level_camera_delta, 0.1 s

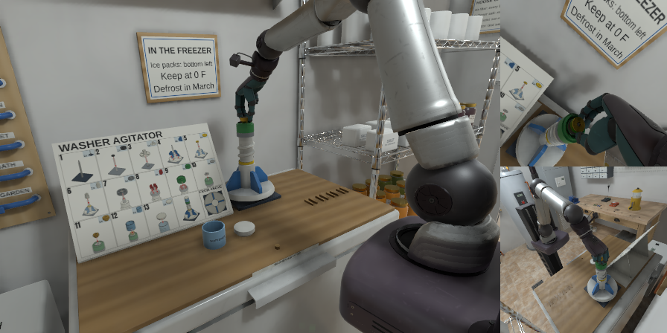R -16 143 908, 1 100 -1, -57 1 82, 14, tips 13 32 123, 23 65 125, 6 56 123, -10 43 56, -22 42 51. Base. Camera 432, -1 33 95, 100 4 0

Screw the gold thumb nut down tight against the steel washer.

R495500497500505500486t513526489i498481493m500495497r500499500l500500500 B500500500
